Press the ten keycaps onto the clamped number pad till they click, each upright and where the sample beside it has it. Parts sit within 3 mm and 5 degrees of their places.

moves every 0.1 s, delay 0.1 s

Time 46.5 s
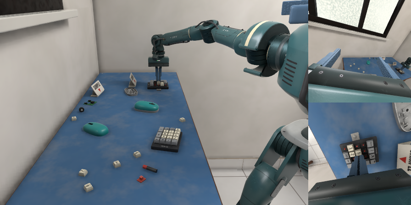C523 R502600577499600496400499498007e560530534 L544503345407508536536496593110e621562294

R495472455498506500500
R493481443496507500500
R493490436495508500500
R493496434495510500500
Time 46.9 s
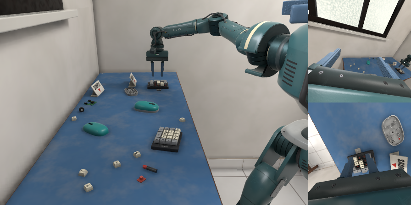C523 R500589559499600493400499506036e569523535 L544503345407508536536496593110e620562294

R492499433495511501500
R492500434495511501500
R492500434495511501500e498501500
R492500433494512501500e494505500
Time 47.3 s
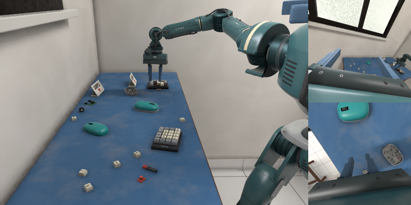C523 R497588531496599488402499521036e572519535 L544503345407508536536496593110e620562294

R491500433494513502500
R492500435494513502500
R492500435494512502500
R492499435495513502500
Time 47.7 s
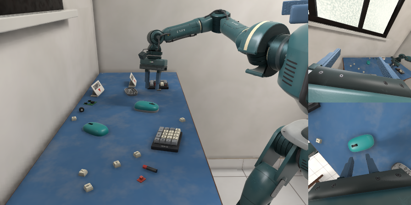C523 R493588503491598481408499538036e569520535 L544503345407508536536496593110e621562294

R492500435495513502500
R493500435495513503500
R493499435495513503500
R493499434495512503500
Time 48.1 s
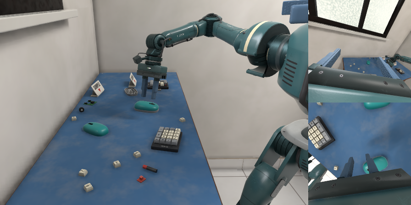C523 R490587475484596477416499555036e558525532 L544503345407508536536496593110e621562294

R492500435496512503500
R492500435496512503500
R492499435496511503500
R493500435497510503500e457533459
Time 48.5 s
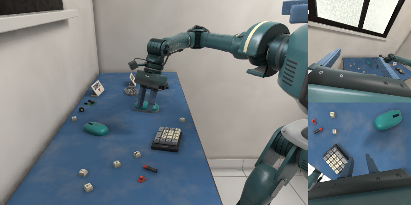C523 R487587451477594475426499567036e541539524 L544503345407508536536496593110e621562294

R493503436497509503500
R493508439498509503500
R495522451498507502500
R497532467498505502500
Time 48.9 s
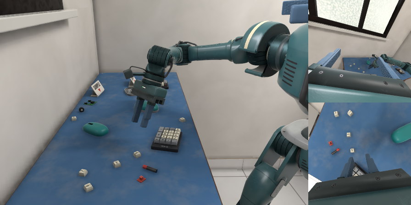C523 R484589420468592475437500578036e524552504 L544503345407508536536496593110e621562294

R499530483499503502500
R499521495
R500511500
hold
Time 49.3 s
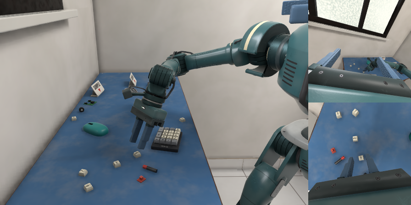C523 R483600411465590476442499581036e521559496 L544503345407508536536496593110e621562294

R500500500
hold
R499501500500501500497
R497506499500501500509
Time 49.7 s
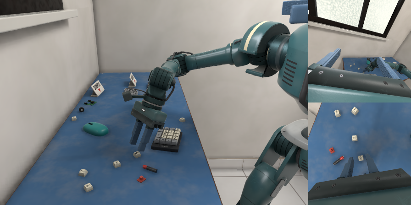C523 R483601411465590475442499581035e521559496 L544503345407508536536496593110e621562294

R496511498500501500497
R497512499
R499509500
R500506500500500500497
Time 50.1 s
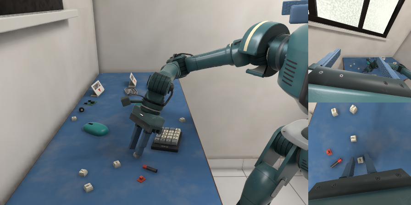C523 R481605410465590476443499582030e522561495 L544503345407508536536496593110e621562294

R500504500
R500502500500500500497
hold
R500500500500500500497
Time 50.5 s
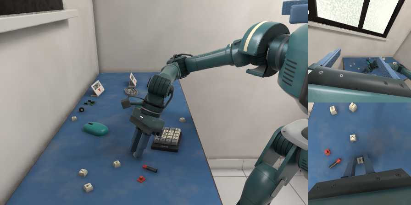C523 R481607410465590476443499582024e522561495 L544503345407508536536496593110e621562294

hold
R500500500500500500497
hold
R500500500500500500497
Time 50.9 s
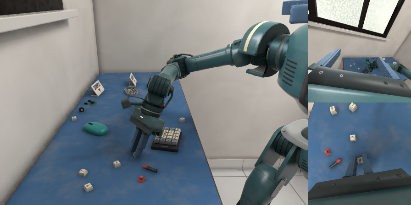C523 R481607410465590476443499582018e522561495 L544503345407508536536496593110e621562294

hold
hold
hold
R500493501
R500484502
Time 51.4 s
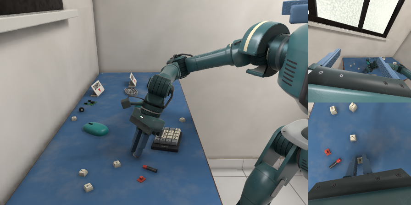C523 R481607410465590476443499582016e522561495 L544503345407508536536496593110e621562294

R500470507500502500500
R502461515500503500500
R503462533500504500500
R504471549500504499500
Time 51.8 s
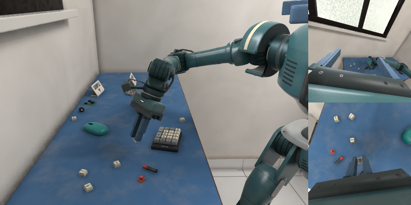C523 R482595413464590476444500583016e522557498 L544503345407508536536496593110e621562294

R505485560500505499500
R506495564500506500500
R506500566500506500500
R506500566500507500500
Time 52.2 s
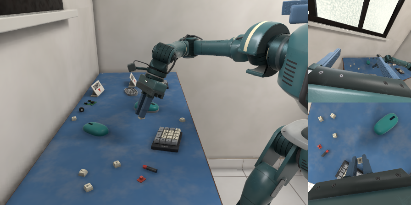C523 R484587441462590479452500588016e534545517 L544503345407508537536496593110e621563294

R506501566500507499500
R506500567500507499500e551461523
R505500566500507500500e549467516
R505500566500508500500
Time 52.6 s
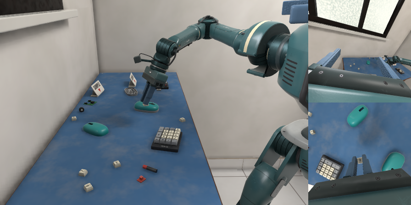C523 R487587469461590483461500592016e556526531 L544503345407508537536496593110e621562294

R506501567501508500500
R506500567500508500500
R506500567500508500500e534489502
R506500566500508500500e529495502
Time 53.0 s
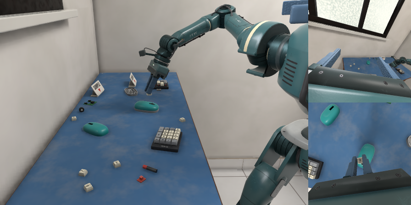C523 R489587498458590488472500596016e575515535 L544503345407508536536496593110e621562294

R506500566500508500500e525500502
R506500566501508500500e519501501
R506501566501507499500e514506502
R506500566501507499500e510510503
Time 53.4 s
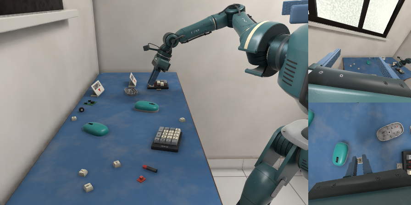C523 R492587523457590492482500598016e586514536 L545503345407508536536496593110e621563294

R505500566500506500500
R506501566500506500500
R506504565501506500500
R506507564501505500500
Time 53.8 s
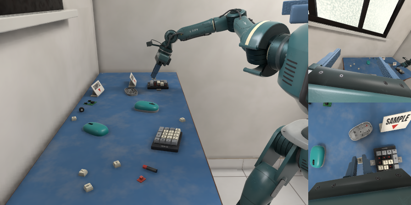C523 R495588555457590496493501600016e588519537 L544503345407508536536496593110e621562294

R505513557501504500500
R504519546501504500500
R502519528
R501515514
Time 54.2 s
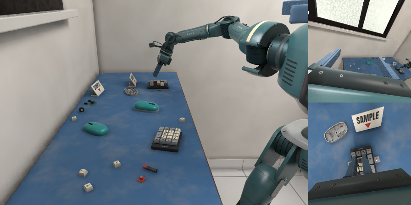C523 R497594577457590499498501600016e583527538 L544503345407508536536496593110e621562294

R500508505
hold
hold
hold
R498503500
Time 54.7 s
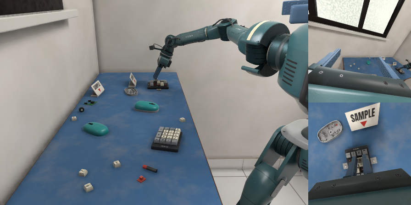C523 R497597579457590499499500600016e581529538 L544503345407508536536496593110e621562294

R495506499
R495507499
R498506500
R500505500
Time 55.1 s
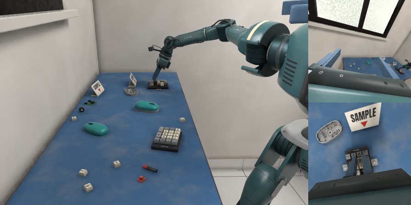C523 R496599579457590499499500600016e579530538 L544503345407508536536496593110e621562294

R500504500e501504500
R500503500e502505500
R500501500500500500506
hold
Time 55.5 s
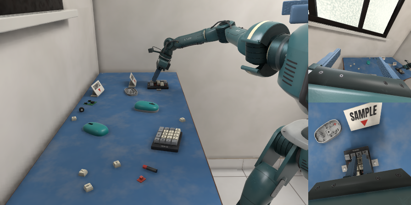C523 R496601579457590499499500600016e579532538 L544503345407508536536496593110e621562294

hold
hold
R500499500500500500508
R500496500
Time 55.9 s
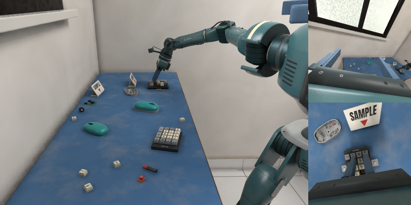C523 R496601579457590499499500600027e579532538 L544503345407508536536496593110e621562294

R500494500
R500495500
hold
hold
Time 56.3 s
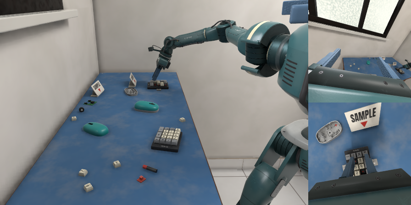C523 R496599579457590500499500600030e579531538 L544503345407508536536496593110e621562294

hold
R500500500500500500470
hold
R500501500
hold
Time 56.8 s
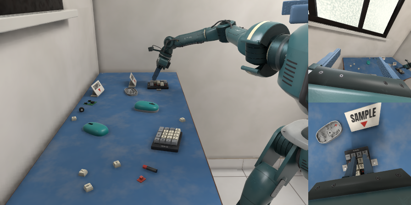C523 R496599579457590500499500600019e580531538 L544503345407508536536496593110e621562294

hold
hold
R500501500
R500502500
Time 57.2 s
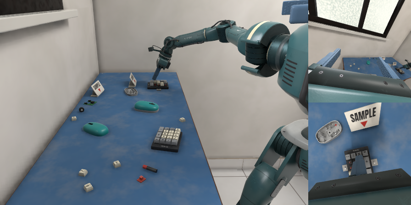C523 R496599579457590500499500600000e579531538 L544503345407508536536496593110e621562294

R500504500
R500505500
R500505500
R500504500
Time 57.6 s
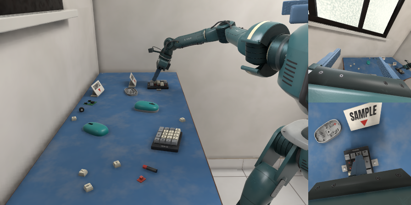C523 R496601579457590499499500600000e579532538 L544503345407508536536496593110e621562294

R500504500
hold
hold
R499497499499500499536
R499489496
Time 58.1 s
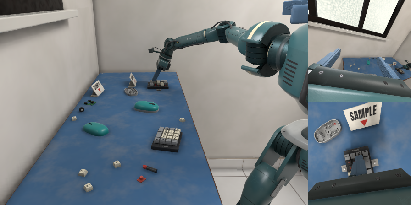C523 R496601579457590500499500600000e579532538 L545503345407508536536496593110e621562294

R497477485500499500500
R497470471
R494472455500497500500
R492480444500496500500
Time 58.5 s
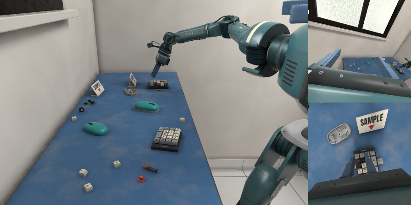C523 R495593572457590499498500600030e582526538 L544503345407508536536496593110e620562294

R490490438500496501500e508484497
R490497435499496501500e502487497
R490499435499495500500e496488497
R490500435500495500500e490489497
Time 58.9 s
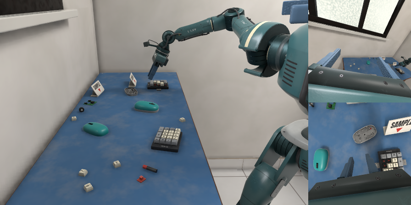C523 R490587543457590496491500600036e586518537 L544503345407508536536496593110e620562294

R490500435500495500500e487493498
R491500435499495500500
R491500435499494500500
R491500435499494500500
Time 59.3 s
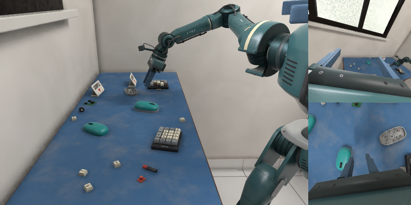C523 R486587515457590493484500599036e580515535 L544503345407508536536496593110e621562294

R490500435499494500500
R490500435500494500500
R491500435500494501500
R491500436500494501500
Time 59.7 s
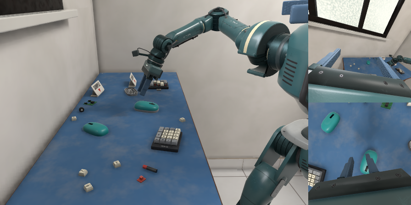C523 R482587487458590490475499597036e567518534 L544503345407508536536496593110e621562294

R491500436499494500500
R490500435499494500500
R490500435500494500500
R490500435500495501500
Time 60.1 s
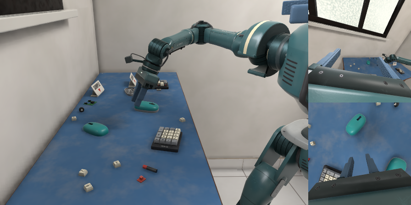C523 R478587459459590485466500594036e548532528 L544503345407508536536496593110e621562294

R490500435500495501500e455540459
R491500435500495501500
R491499435500495500500
R491501435499495500500
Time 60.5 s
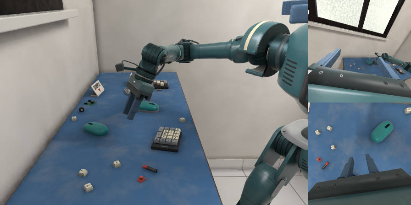C523 R474587432459590483460500592036e529549511 L544503345407508536536496593110e621562294

R491504436499495501500
R492509439500496501500
R494522452500497500500
R495532468500498500500
